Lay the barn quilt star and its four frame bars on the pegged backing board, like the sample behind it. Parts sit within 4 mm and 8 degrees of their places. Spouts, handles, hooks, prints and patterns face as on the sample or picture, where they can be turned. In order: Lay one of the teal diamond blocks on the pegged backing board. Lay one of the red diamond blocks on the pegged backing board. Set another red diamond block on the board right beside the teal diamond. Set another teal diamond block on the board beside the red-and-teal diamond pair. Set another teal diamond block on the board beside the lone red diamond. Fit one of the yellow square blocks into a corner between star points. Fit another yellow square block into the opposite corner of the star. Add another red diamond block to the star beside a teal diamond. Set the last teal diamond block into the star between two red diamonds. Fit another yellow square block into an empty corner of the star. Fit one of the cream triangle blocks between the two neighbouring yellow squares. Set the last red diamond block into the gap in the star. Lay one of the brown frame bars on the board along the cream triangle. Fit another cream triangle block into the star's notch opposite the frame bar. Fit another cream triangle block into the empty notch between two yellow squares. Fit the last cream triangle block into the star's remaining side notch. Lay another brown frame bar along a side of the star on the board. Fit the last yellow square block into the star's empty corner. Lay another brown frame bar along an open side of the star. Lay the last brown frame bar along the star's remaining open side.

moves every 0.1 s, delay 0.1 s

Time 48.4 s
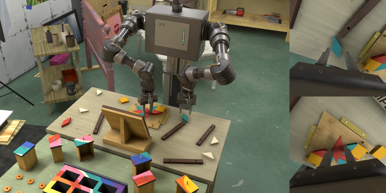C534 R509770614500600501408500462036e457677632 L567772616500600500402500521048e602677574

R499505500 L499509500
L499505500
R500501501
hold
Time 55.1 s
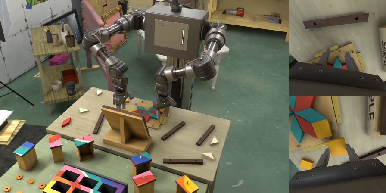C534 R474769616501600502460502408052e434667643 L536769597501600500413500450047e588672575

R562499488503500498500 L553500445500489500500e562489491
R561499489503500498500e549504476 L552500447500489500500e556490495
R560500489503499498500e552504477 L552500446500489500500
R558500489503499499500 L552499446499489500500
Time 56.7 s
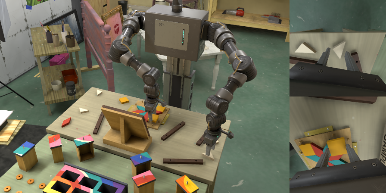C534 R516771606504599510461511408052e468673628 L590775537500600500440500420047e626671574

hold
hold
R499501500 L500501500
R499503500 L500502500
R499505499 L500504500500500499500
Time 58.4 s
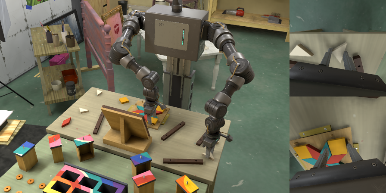C534 R515776607504599510461511409060e468677628 L590780537500600500441500419036e624675574

L500498500
R501499502 L500490500
R502499504 L499481501
R501498504 L493474505
R500495502 L485473512501499500500
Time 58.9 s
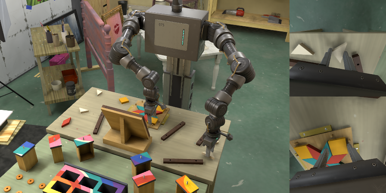C534 R516776608504599510461511409060e468677628 L590776537500600500441500419036e626671574

R498489501 L470479523502498500500
R495483500500501500488 L457488532503497499500
R482482499500504500500 L449496539503497499500e472499495
R466485498500509501500 L446499541503496499500
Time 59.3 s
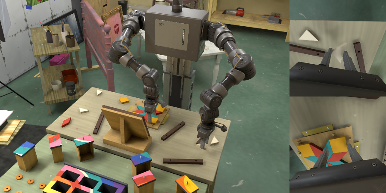C534 R515772608504599510460511409051e465673629 L578769547501600502443502418036e620668573

R447491498499514502500 L445499542502496499500
R434496498499517502500 L444500543502496499500
R427499498499518502500 L445500543502496499500
R424500497499519502500 L444500543503496499500
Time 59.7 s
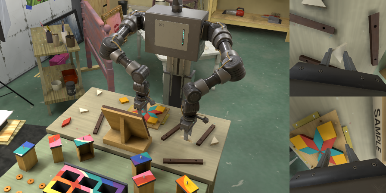C534 R494768608504600508444509418048e446670636 L558769563502600505448505415036e606671572

R425500497499519502500 L445499542503496499500e449506504
R424500497499520502500 L445499542503496499500e446504507
R425500498499520502500 L445499542503496499500e444502510
R425500498499520502500 L445500543503496499500e443499514
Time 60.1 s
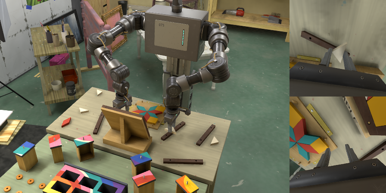C534 R466768607504600506424507435048e430669647 L537769580504600508452509413036e586673575

R426501498499519502500 L446500542502496499500e443500517
R426500497499519502500 L446499541502496499500
R426501497499519502500 L446500541502496499500
R426500497499519502500 L448500540502497499500e446502529
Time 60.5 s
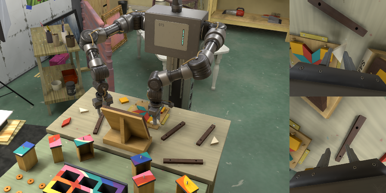C534 R437769607503600504410504456048e420669656 L517769597505599512457513410036e565674584

R425500497499519502500 L456502534502497499500e452497528
R425500498498519502500 L467503526
R427501498498519502500 L482504515501498500500
R431501497499518502500 L492504506
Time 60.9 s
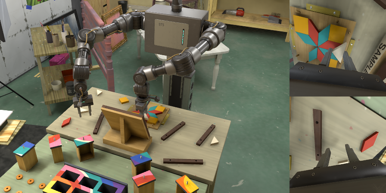C534 R408769607502600502402502480048e418671659 L501770609506599514461515409036e551674593

R442504496499516501500 L499505501
R455508497499512501500e531530477 L501504499
R474512497499507501500e527529483 L501502499
R488513498e519524490 L500500500
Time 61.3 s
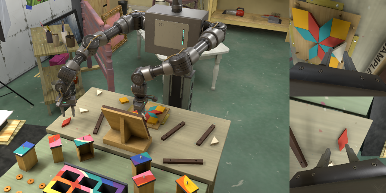C534 R387771607501600501400501500048e428680651 L500771610506599514461516409036e551675594

R498512499e511517496
R500510500e506511499
R501506499e504506498
hold
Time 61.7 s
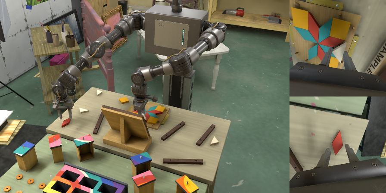C534 R385775607501600501400501501048e431685650 L500771610506599514461515409036e550675594

hold
hold
R500501500 L501501500
R500502499499501501500 L501503500
R500504499 L501505500
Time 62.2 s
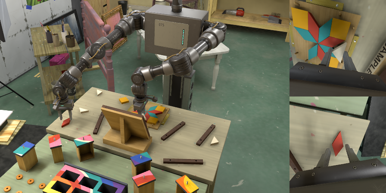C534 R386776607501600501400501501048e431686650 L501771610506599514461515409036e551675594

R501505499 L501507500
R501507500 L501508500
R500507500 L501509501
R500507500 L501508502
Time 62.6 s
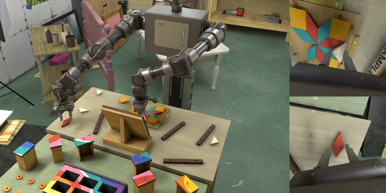C534 R386778606500600500400500502048e432688650 L501774610506599514461516409036e550677594

R500505500 L501506502
R500504500 L501504501
R500502500500500500485 L500502500500500500510
L500501500500500500508
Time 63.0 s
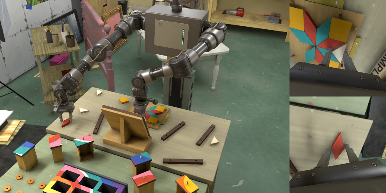C534 R386780607500600500400500502048e433690650 L501776611506599514461515409036e550679595

hold
hold
R500498500 L501500501
R500490500 L501500503
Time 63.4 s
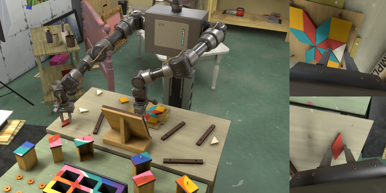C534 R386780606500600500400500502036e433690650 L501777611506599514461515409044e550679595

R501482501 L502499504
R508477504e479470507 L501498504
R516475507501499500500e465461518 L501496502
R527478509501497500500 L501493501
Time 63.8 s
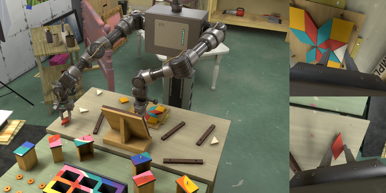C534 R387774607500600500400500502036e425679653 L501776612506599514461515409044e551679595

R537486512500496499500 L501489499
R545493514500495499500 L502486497500500500489
R555496518500494499500 L508485488499499500500
R565498521500494500500 L517486476499497500500
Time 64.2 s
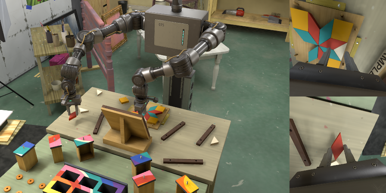C534 R401769611499600500400499496036e413672666 L502772611506599514461515409044e552675592

R572499524500494499500 L527490458498495500500
R575500524501493499500 L536495447497493500500e536487477
R575501525501493499500 L541499439497492500500e538491477
R575501525501493499500 L541500437497492500500e538493480
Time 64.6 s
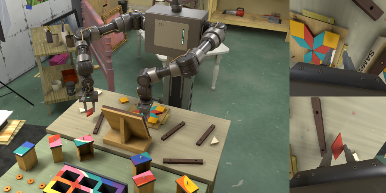C534 R428768619499600499401499488036e410672670 L512769595505599511468512406033e564671584

R575501526501493499500e512506484 L541500437497492500500e537496483
R574500525501493499500e518505476 L541499438496492501500e534494485
R574500525501493499500e526501468 L541499438496492501500
R574501525501493499500e534501462 L542501438496492501500
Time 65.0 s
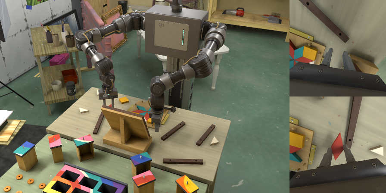C534 R456768627500600500402500479036e416674662 L527769571503600508478508403033e578669578

R573500524501493500500e540500458 L541501438496492501500
R573500524501493500500e550498454 L541501438497492501500
R573500524500493499500e557500455 L540500437497492501500
R571500524500493499500e563501458 L539500439497493501500
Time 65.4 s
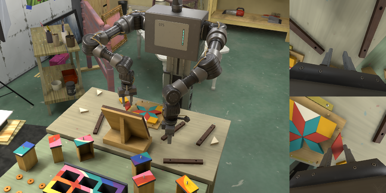C534 R484768636500600500405500470036e434674644 L542769546501600504488504401033e585670576

R560501521500494499500e561497465 L534504449497494500500
R548503516500496500500 L526507460497495500500
R528506510501498500500 L515512476
R513507505501499500500 L506514489498498500500
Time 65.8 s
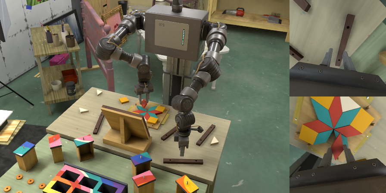C534 R506769642500600500407500463036e454674633 L554771527500600501496501400033e581676578

R502506502 L500513497
R499505501 L498510500
R500503500 L499506501
hold
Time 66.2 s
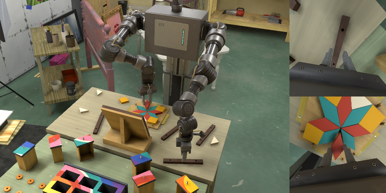C534 R508772643500600501407500463036e454676633 L554775526500600500497500400033e578681579

hold
R500500500
hold
L500500500
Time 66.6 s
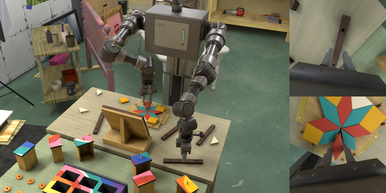C534 R508772643500600501407500463036e454676633 L554776526500600500497500400033e578681579

R499501499 L500501500
R500502498499500500500 L501503500500501500500
R500504498 L500505500
R500505499 L500506500
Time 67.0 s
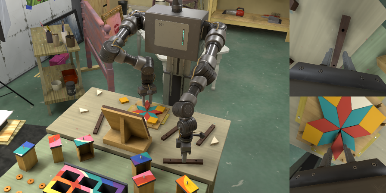C534 R508772642500600500407500463036e454677633 L554777526500600500497500400033e578682580

R500506499 L500507500
R500506498 L500507500
R500505497 L500507500
R500504497 L500505500
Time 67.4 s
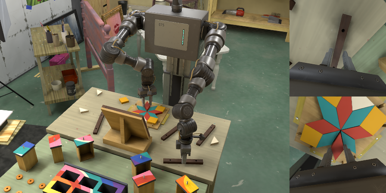C534 R508775641500600500407500463036e454679633 L554779526500600500496500400033e576685581

hold
R500501500500500500510 L500502501500500500482
R500500500500500500508
hold
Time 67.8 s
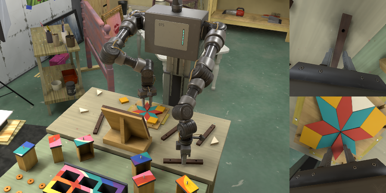C534 R508775641500600500407500463046e454679633 L554780526500600500496500400023e576686582

hold
R498498500 L500496500
R493492499500499500500 L500487500
R483487498500496500503 L501479504501500500504
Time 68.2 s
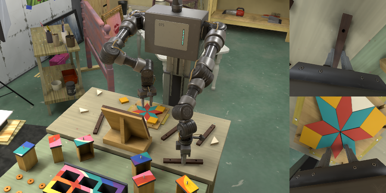C534 R507774641500600500407500462044e453678634 L554779526500600500497500400022e577684581

R465483497500492500500 L501473514501501500500
R449484496500489500500 L499475530501502500500
R441489495500488500500 L495481547500505500500e556477485
R438495495500487500500 L491489561500507500500e547485491
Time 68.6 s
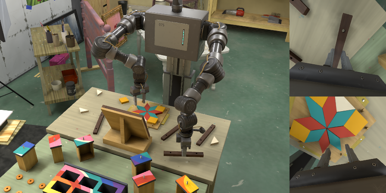C534 R491769640500600500413500451047e437671641 L554770535500600500494500400022e593672574

R434498494500486500500 L486494569500508500500
R430500494500485500500e449484544 L480497573501508500500
R428501493500485500500e453485546 L473500573501508500500
R427500493500485500500 L467501569501508500500
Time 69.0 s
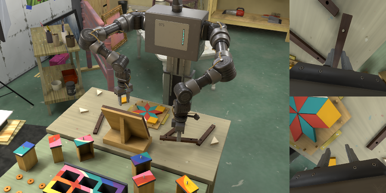C534 R465769638500600500424500436047e418665658 L548768562500600499483499401022e601671573

R428500493500485500500 L460502564501508500500
R428500493500484500500 L454501559501508500500
R429500493500484500500e476499539 L448500553501508500500e447505511
R428500493500484500500 L442500548500508500500e440503516
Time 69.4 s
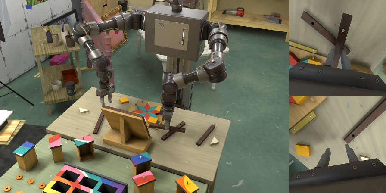C534 R437768636501600500438501422047e407663675 L532769585500600500473500404022e586674576

R428501494500485500500 L435501543500509500500e431503523
R431501494500485501500 L431500538500508500500
R443504495499487501500 L439502528500507500500
R458508496500490501500 L453504520500505501500
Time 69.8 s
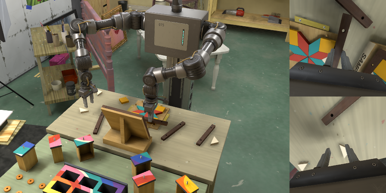C534 R411769635501600500454501411047e403662682 L508769600501600500463500407022e561675587

R477512498 L473507510
R491513498 L488508504
R499512499500499500500 L498507500
R501509499 L501505499
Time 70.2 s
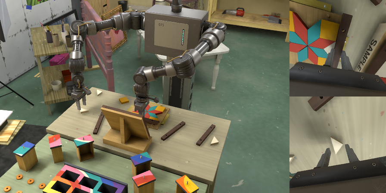C534 R405774634501600501458501409047e404665681 L500772603500600500461500408022e554677591

R500505500 L501502499500500500500
L500501500
hold
hold
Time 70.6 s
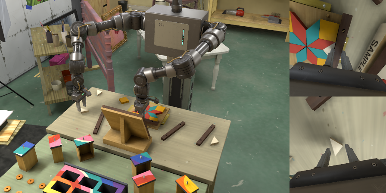C534 R405775634501600501459501409047e404666681 L500773603500600500461500408022e554678592

hold
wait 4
R500501500 L501500499
R500502500499501501500
R500503500 L501501499
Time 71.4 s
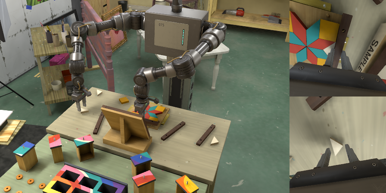C534 R405776634501600501459501409047e404666681 L501773603500600500461500408022e554678591

R501504501 L501502499
R500506500 L501503500
R500507500
R500506500 L501502501
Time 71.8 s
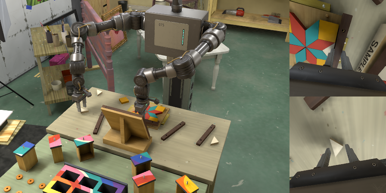C534 R405777634500600500458500409047e404668681 L501773603500600500461500408022e555678591

R501505500 L500503501
R500504500 L500505501
R500503500 L500505500
R500502501 L501504500
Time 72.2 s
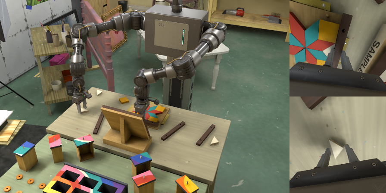C534 R405779634500600500458500409047e404669681 L501775603500600500461500408022e554680592

hold
L500501500
R500500500 L500500500
hold
hold
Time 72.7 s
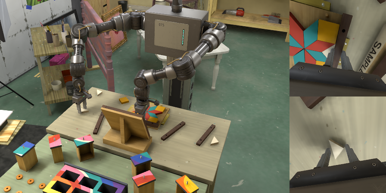C534 R405780634500600500458500409047e404669681 L501776603500600500461500408022e554680592

R500500500500500500485 L500500500500500500510
L500500500500500500508
hold
hold
hold
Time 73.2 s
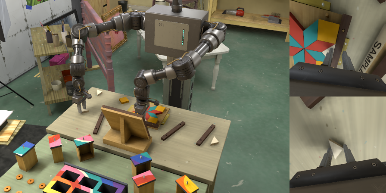C534 R405780634500600500458500409036e404669681 L501776603500600500461500408030e554680592

hold
R501495500 L503496499
R501486500 L507491498500498500500
R505477500 L519485493500493500517
R514472502 L535483488500486500500e532489478
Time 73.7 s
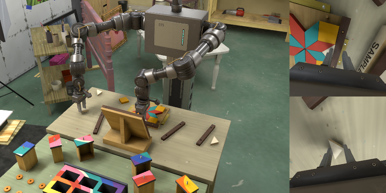C534 R405776634500600500458500409036e403667682 L503773602500600500464500407030e557678590

R531475504499500500500e496489509 L550485482500479500500e547487472
R550483506498499501500e498498505 L559490479500475500500e554484472
R564492508498499501500 L564496478501474500500e559490475
R572497509498499501500 L564498478501474500500e561496480
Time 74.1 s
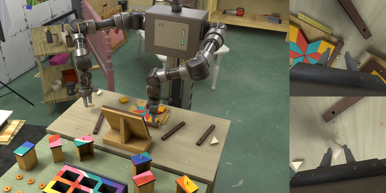C534 R421769636498600497459497409036e403664684 L524769594499600500493500400047e576673579

R575499510498500500500 L565500478501473499500e565500484
R576500510497499500500 L565500477500473499500e564501489
R576500510497499501500 L565501478500473500500e566500493
R576500511 L565500478500473500500e567498497
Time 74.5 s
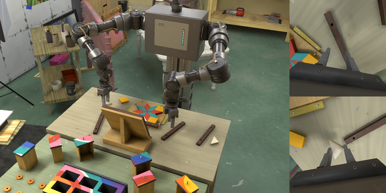C534 R450769639497600494460493409036e409667672 L548769584500600500528500404047e601673573

R576499510498500501500 L565500478500473500500e566496501
R576499510498500501500 L565500477500474500500
R574499510497499501500e566508439 L563500478500474500500
R575500511e578508441 L564500478500473500500
